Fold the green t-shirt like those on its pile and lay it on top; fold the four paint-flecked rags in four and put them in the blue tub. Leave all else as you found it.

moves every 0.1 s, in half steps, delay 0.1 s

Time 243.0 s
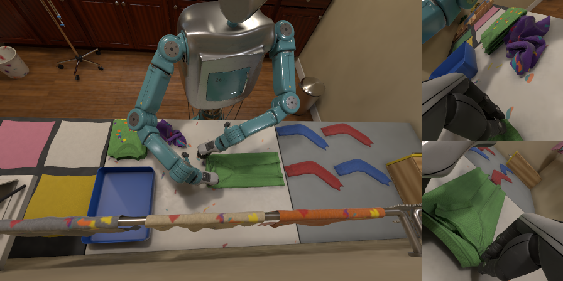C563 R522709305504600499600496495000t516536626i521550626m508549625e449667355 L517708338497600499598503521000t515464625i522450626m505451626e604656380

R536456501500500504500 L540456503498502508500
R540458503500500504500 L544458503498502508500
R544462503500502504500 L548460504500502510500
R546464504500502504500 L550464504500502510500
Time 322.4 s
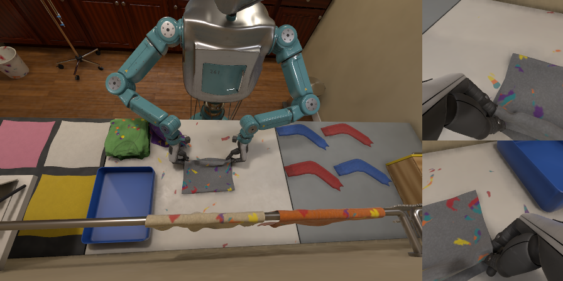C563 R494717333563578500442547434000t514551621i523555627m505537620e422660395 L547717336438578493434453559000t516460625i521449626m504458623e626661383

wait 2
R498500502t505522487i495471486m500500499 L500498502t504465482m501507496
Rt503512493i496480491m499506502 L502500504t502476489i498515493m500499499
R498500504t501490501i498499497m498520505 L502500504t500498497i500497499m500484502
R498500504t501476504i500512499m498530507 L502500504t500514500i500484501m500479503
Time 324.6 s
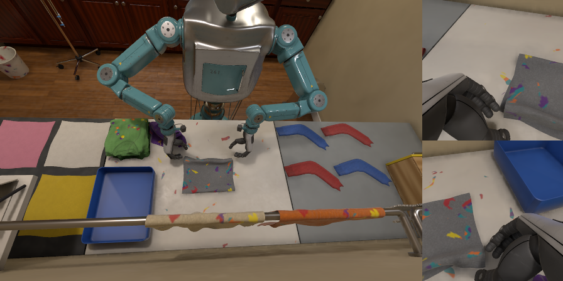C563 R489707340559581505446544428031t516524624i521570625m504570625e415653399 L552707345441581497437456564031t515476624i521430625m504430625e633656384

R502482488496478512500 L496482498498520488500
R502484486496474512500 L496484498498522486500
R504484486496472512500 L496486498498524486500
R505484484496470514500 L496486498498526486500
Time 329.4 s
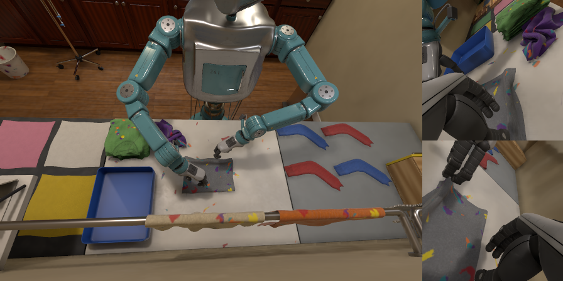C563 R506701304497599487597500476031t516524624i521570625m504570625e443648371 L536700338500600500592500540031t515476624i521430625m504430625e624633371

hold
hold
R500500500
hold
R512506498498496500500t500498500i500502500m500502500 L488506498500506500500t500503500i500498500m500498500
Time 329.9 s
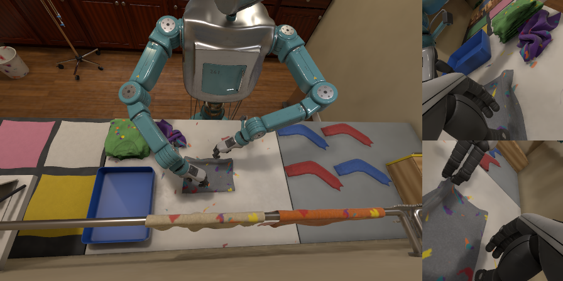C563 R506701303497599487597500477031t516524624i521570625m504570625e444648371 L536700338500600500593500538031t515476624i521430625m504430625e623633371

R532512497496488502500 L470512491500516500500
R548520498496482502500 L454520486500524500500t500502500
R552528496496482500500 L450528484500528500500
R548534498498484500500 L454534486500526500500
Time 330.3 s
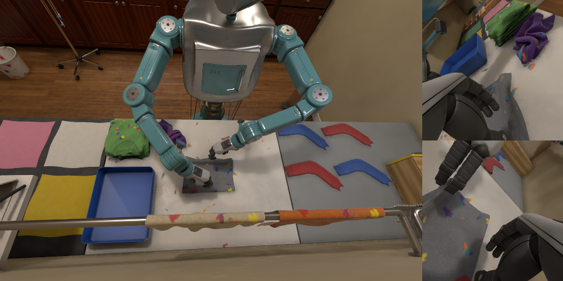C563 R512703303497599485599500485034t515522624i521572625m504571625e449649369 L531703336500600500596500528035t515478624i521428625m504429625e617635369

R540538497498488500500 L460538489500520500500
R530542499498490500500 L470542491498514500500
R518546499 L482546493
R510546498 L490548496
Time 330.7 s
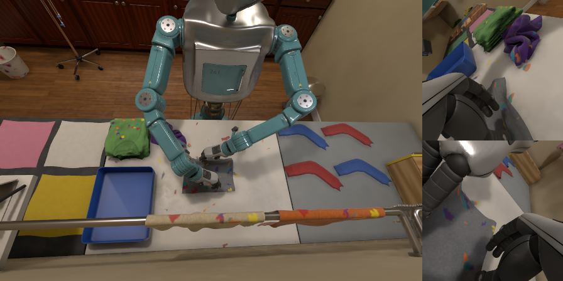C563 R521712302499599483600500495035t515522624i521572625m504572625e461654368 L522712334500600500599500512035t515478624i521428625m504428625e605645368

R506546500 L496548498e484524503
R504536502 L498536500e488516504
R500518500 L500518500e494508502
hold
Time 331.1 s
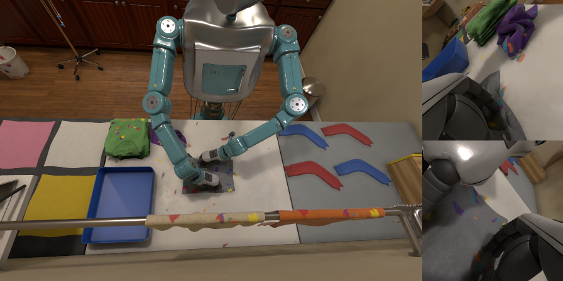C563 R522720302500599483600500495035t515522624i521572625m504571625e465656369 L521720333500600500599500512035t515478624i521429625m504428625e603648369

Ri500500501 Li500499501
hold
hold
Rt500502500i500499500m500499500 Lt500498500i500500501m500501500
Rt500505500i500495500m500495500 Lt500495500i500504500m500504500
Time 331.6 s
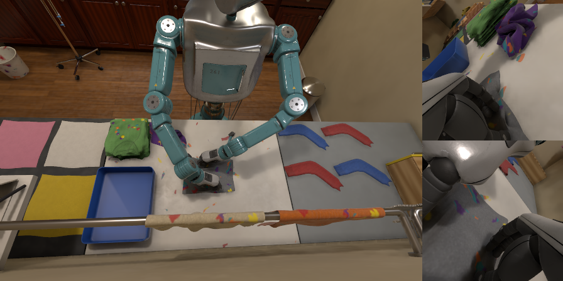C563 R522720302500598483600499495034t515522624i521571625m504571625e465656369 L521720333500600499599500513034t515478624i521430625m504429625e603648369

R500506500 L500506500i500505500
R500506500500500502500t500505500i500495500m500495500 Lt500496500i500506500m500504500
R498506500t500504500i500494500m500495500 Lt500496500i500506500m500504500
Rt500504500i500494500m500495500 Lt500496500i500506500m500504500
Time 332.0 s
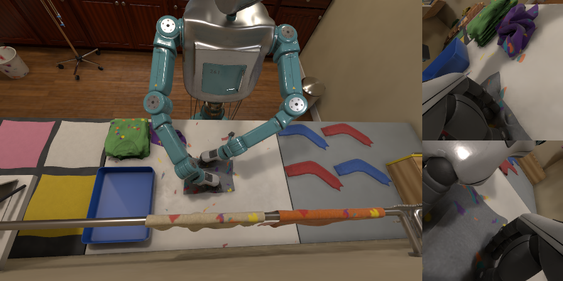C563 R522720302500598482600499495025t515527624i521567626m504566625e465656369 L520720333499600499599501513025t515473624i521433626m504433625e602648369

Rt500504500i500494500m500495500 Lt500496500i500506499m500504500
Rt500504500i500493499m500495500 Lt500496500i500507499m500504500
Rt500504500i500493499m500495500 Lt500496500i500506500m500505500
Rt500504500i500493500m500495500 Lt500496500m500505500
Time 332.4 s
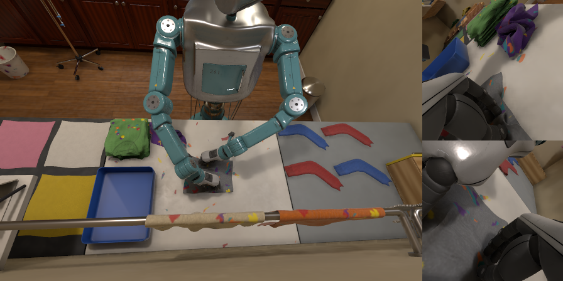C563 R522720302500598482600499495013t516532625i521560625m504559625e465656369 L520720333500600499599501513014t515469624i521440625m504439625e602648369

Rt500505500i500495500m500495500 Lt500495500m500505500
Rt500505500i500494500m500495500 Lt500495500i500500499m500505500
Rt500505500i500493499m500495500 Lt500495500m500505500
Rt500506500i500492499m500495500 Lt500494500m500505500
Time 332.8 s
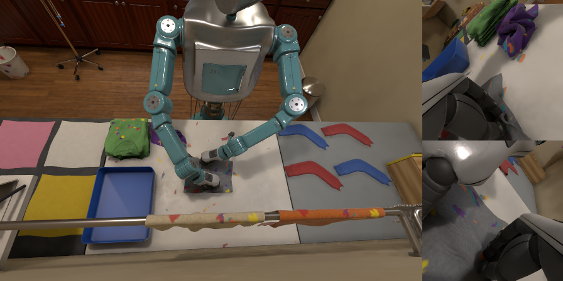C563 R522720302500598482600499495003t515536625i521555626m504553625e465656369 L520720333500600499599500513007t515464625i521441625m504445625e602648369

Rt500506500i500492499m500495500 Lt500494500m500505500
Rt500507499i500497499m500495499 Lt500493500i500499501m500505500
Rt500509498i500494498m500498499 Lt500491499m500506499
Rt502522492i498486494m500493496 Lm500506500
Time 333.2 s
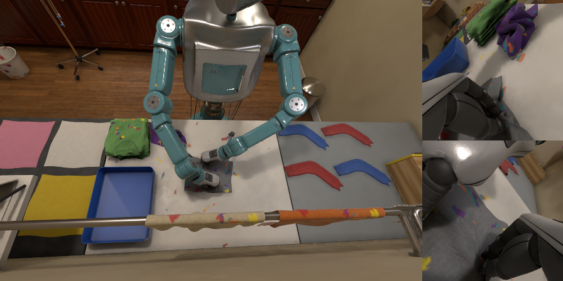C563 R522719302499598482600500495000t515537626i521552626m504550626e465656369 L521720333500600499599500513001t515461626i521441625m504449626e602648369

Rt504534485i497478490m501489494 Lt501492497i500502499m500503498
Rt505540480i497474487m501487493 L502506500t502479492i500511496m500507496
Lt504467484i499519492m501511493
Rm500486492 Lt504464481i499521491m501514493
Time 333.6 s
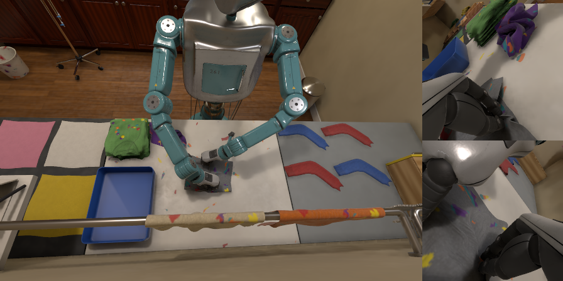C563 R522719302499598482600500495000t516537626i522550626m507551626e465656369 L521720333500600499599500512000t515457625i521444624m504449626e602648369

hold
L500504500
hold
R500506500 Lm499513492
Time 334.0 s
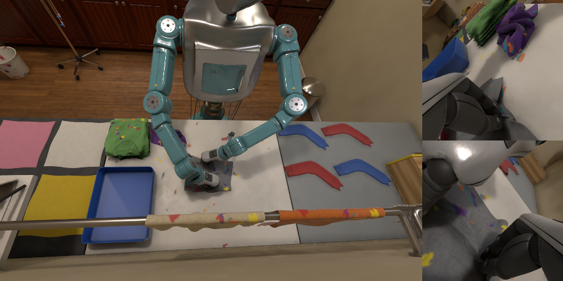C563 R522720302499598482600500495000t515537626i522550626m503551626e465656369 L520720333500600499599500513000t515457625i519445625m506450626e602648369

hold
R502506500 L500504500
hold
L498504498m503512493
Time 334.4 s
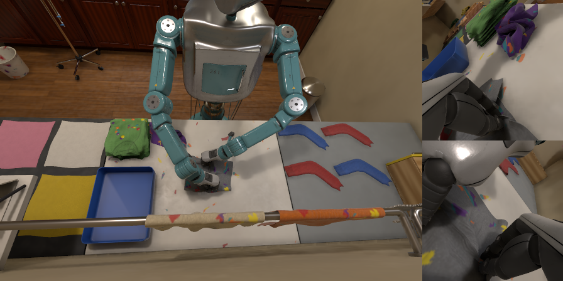C563 R522720302499598482600500495000t515537626i522550626m503551626e465656369 L520720333500600499599500512000t514457625i518444625m502451625e602648369

R502506500
Lt505464481
L500504500
hold
hold
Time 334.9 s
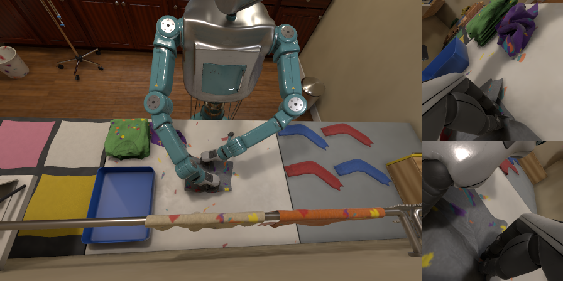C563 R523720302499598482600500495000t515537626i522550626m503551626e466656369 L520720333500600499599500513000t515457625i518444625m505450626e602648369

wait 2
R500498502 L500496500
R500486502e488490496 L500484500
R500476500e484484493 L500474500
R500470500 L500470500
R500472500 L500472500
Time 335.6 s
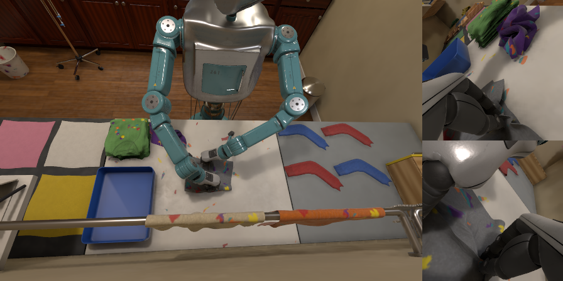C563 R523717302499598483600500495000t515537626i522550626m503551626e464654368 L520717333500600500599500513000t515457625i518444625m505450626e603647368

R500474500 L500472500
R500482500 L500480500
R500492500
hold
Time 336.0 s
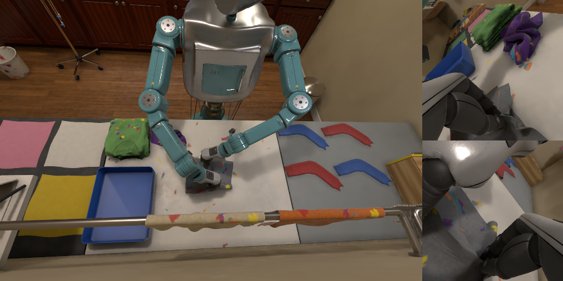C563 R523712302499598483600500495000t515537626i522550626m503551626e461652367 L520712333500600499599500513000t515457625i518444625m505450626e604644368

hold
hold
R500506498 L500506500
R500512496 L500512498
R500520492 L500520498
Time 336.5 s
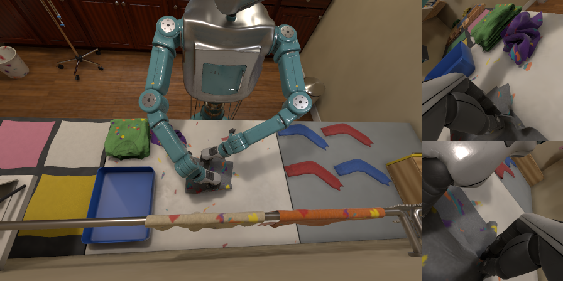C563 R523713302499598483600500495000t515537626i522550626m503551626e462653367 L520713333500600500599500513000t515457625i518444625m505450626e604644368

R500524490 L500524496
R500526488 L500528496
R500526488 L500526496
R500522492 L500522498
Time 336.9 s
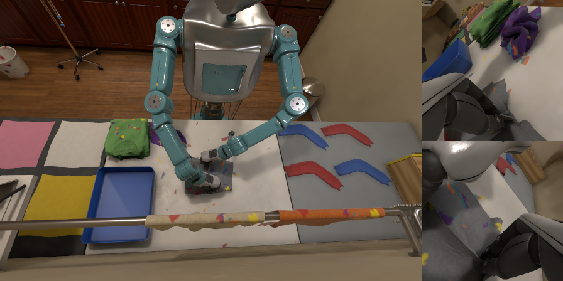C563 R523718299499599483600500495000t515537626i522550626m503551626e468654367 L520718332500600500599500513000t515457625i518444625m505450626e602648369

R500516494 L500516498
hold
hold
hold
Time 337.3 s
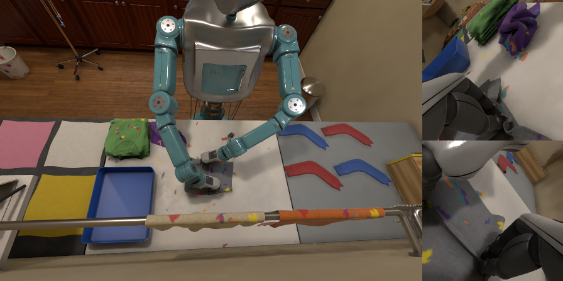C563 R523719299499598483600500495000t516538626i522550626m503550626e471654367 L520720332500600499599500513000t515457625i518444625m505450626e601649369

hold
Rt504539480 Lt505465482
Rt502526488i498487494m501497496 Lt503478490i502512495m500503497
Rt500496498i500514502m501513500 L502504500t501509500i502490501m499486501
Rt500473499i500530501m501530500 Lt500533500i502472501m499466500
Rt500466499i500536499m501534500 Lt500534500i501472501m499469500
Ri500534497m500527499 L500502500t499531499i502469499m500476498
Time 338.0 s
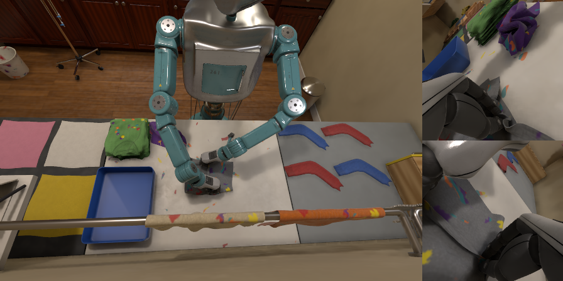C563 R523719298499598483600500495026t516526625i521565627m504569626e471654367 L520720332500600499599500513028t516473625i520431626m504430626e602649369

Rt499487499i499525495m500518498 Lt499515499i502477498m500485498
Ri499516496m500511498 Lt499506499i502483497m500494499
Rm500501500 Lt500501500m500498501
Ri500505500 Li500499500m500501501
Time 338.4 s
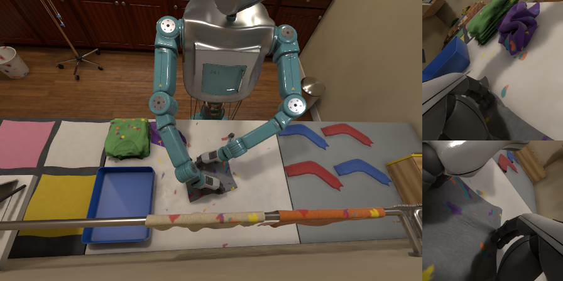C563 R523720299499598483600500495073t515506624i521595622m504594624e471654367 L520720332500600500599500513072t515494624i522403623m504411624e602649369

Ri500501501m500494502 Li499508502m500501501
Ri500499501m500494501 Li499510502
R498500500i500498502 Li499509501
Ri500497501m500496500 L502502500i499506501
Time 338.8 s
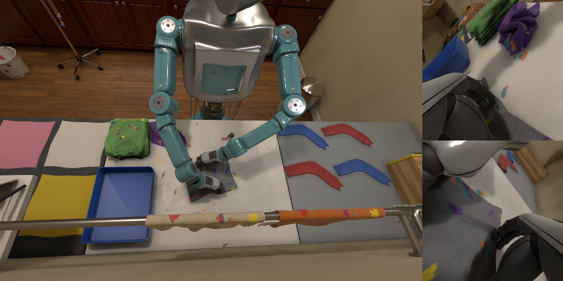C563 R523720299499598483600500495070t515506624i521594623m504589625e471654367 L520720332500600500599500513068t515494624i521409625m504413625e602649369

Ri500497501m500497500 Li500504501
Ri500496501 L502502500
R498502500m500499500 L502502500
Ri500497501m500501500 L502502500i500502500
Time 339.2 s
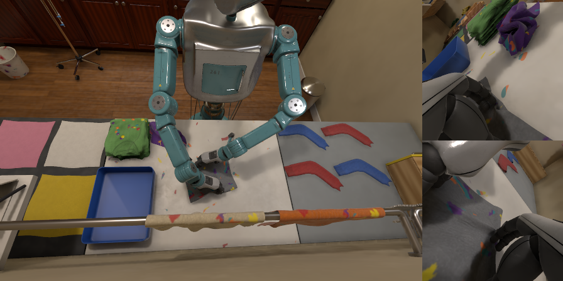C563 R522720299499598483600500495067t515506624i521591625m504586625e471654367 L520720332500600499599500513066t515494624i521413626m504413625e602649369

Ri499497501m500502500 L502502500
R498502500 L502502500
Ri500497500 L502502500
R496502500i500497500 L502502500e500494498
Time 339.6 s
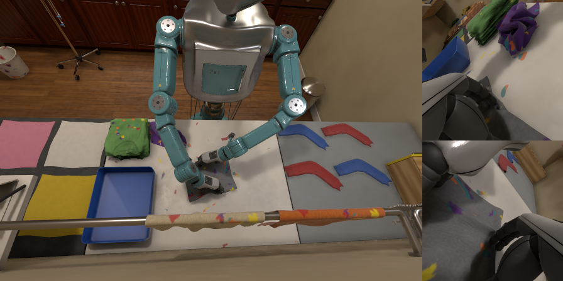C563 R522720299499598483600500495067t515506624i520588626m504587625e470654367 L521720332500600500599500513066t515494624i521414626m504413625e602649369

L502502500e500494498
Ri500498500 L502502500m501500500e500496500
L502502500i500501500
L502502500
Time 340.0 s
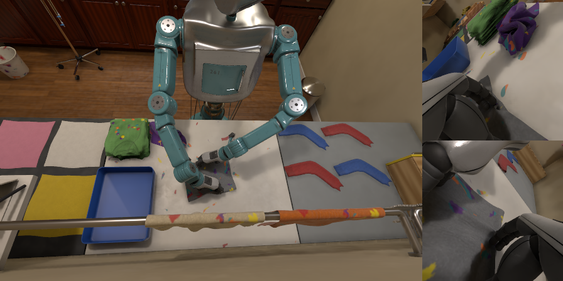C563 R522720299499598483600500495066t515506624i521587626m504587625e470654367 L521720332500600499599500513066t515494624i521414626m505413625e602648369

Li499500500
R498502500i501498499
hold
hold
Ri501500500 Lm499500500
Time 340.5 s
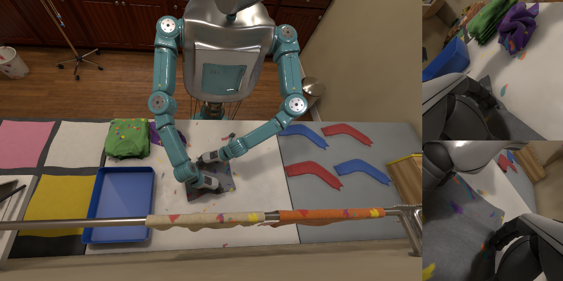C563 R521720299499598483600500495066t515506624i522586625m504587625e470654367 L521720332500600500599500513066t515494624i521413625m504412625e602648369

Li500499499
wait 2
R500480500t500503501i500496501m500498500 L502480500t500498500i500503500m500502500
R498458500t500509501i500490501m500492500 L504460500t500492500i500509501m500508500
R492452500t500513500i499487500m500488500 L506452498t500488500i500514501m500512500
R490460502500502500500i499488500m500488500 L508460500t500489500i500513500m500512500
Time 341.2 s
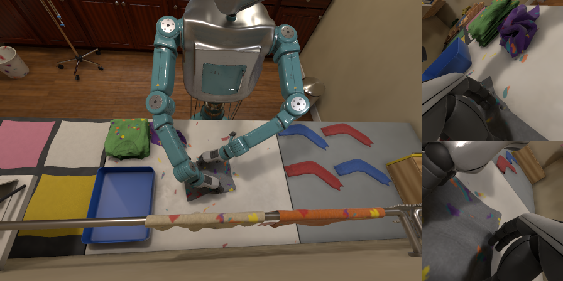C563 R521715299499598483600500495055t515511625i522580626m504583626e466652367 L522715332500600499599500513057t515489624i521418625m504417625e605645368

R484466505502506500500t500509500i500494500m500493500 L514466504502496500500t500490500i500505500m500510500
R476468513504512500500t500503500i500497500m500494500 L520468507502490500500t500497500i500504500m500505500
R467472523506518498500t500503500e434488510 L528472511500486500500t500497500m500503500e540466501
R459474529508522498500t501505499i500495499m500497499 L532474513500482500500t500501500i500501500
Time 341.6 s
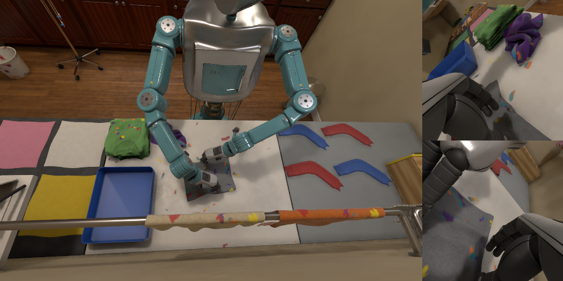C563 R517707301498599484599500489036t515521625i521571626m504572626e455650368 L525707333500600500599500517037t515479625i521428626m504428625e611639368

R451478536510526496500t502518496i500488497m500494498 L538478515500476500500t501487497i500509498m500505498
R447482542510530496500t500503500i500498500m500499500 L543482517500474500500t500498500i500501500m500501500
R442486546512534496500t500497501i500504501m500501501 L547486522500472500500t500492499i500505499m500503500
R440488548512536496500m500503501 L549490524502470500500t499504501i501496501m500498501
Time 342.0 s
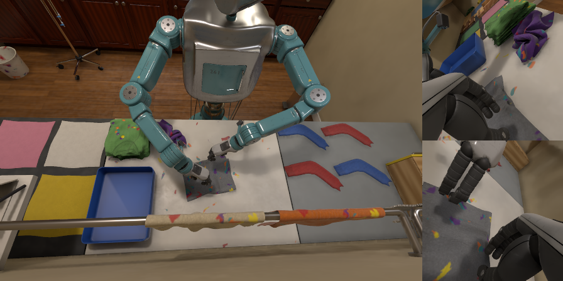C563 R508704308497599490596500472019t516532623i521563624m504568624e442649372 L532704336500600499595500531025t516473623i521433625m504432624e619635370

R438494548512538494500 L547494524502470500500
R445498544510534494500t500498500 L543496519500472500500
R465500527508520496500 L526498511500482500500i500499500e526498513
R488500510504508498500 L510500504e510496504
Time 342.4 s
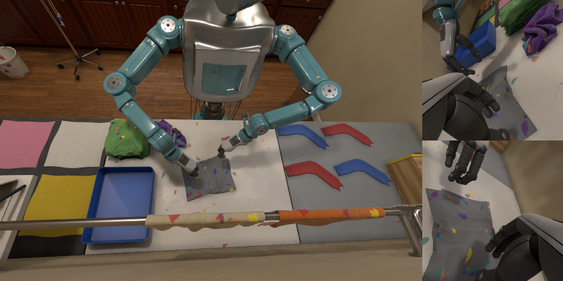C563 R495702318499600499585500447031t515524624i521570625m504570625e425647383 L543702341500600499585500552031t515476624i522430626m504430625e630633375

Le500496500
hold
hold
hold
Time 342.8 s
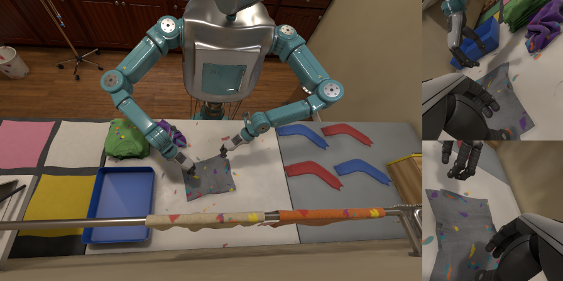C563 R494702319500600500584500445032t515523624i521570625m504570625e425647383 L543702341500600500585500553032t515476624i521430625m504430625e630633375

R500504510500504500500t500503500i500497500m500497500 L496504502500484500500t500497500i500503500m500503500
R497508520500508500500i500498500m500499500 L490508504500470500500i500502500m500501500
R497512528500512500500t501514497i500491498m500495499 L486512508500462500500t501486497i499509498m500505499
R497514528500512500500t500503500i500497500m500497500 L486514506500460500500t500497500i500503500m500503500
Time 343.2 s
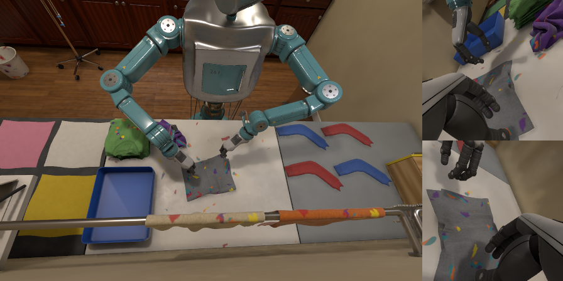C563 R494703321500600500582500443028t515525624i521568625m504569625e424647384 L543703342500600500579500561028t515475624i521432625m504431625e630635375

R497518526500512500500t501510497i500493498m500496498 L488520506500462500500t501490498i500507499m500504499
R499522524500510500500t499496501i500502501m500499500 L488522506500466500500t500504501i500498501m500501500
R499526522500508500500t500505499i500496499m500498500e490504512 L490524506500470500500t500494499i500504499m500503499
R499530520500506500500t499495502i500503501m500500501 L492528504500474500500t499505502i500497501m500500501e478526497
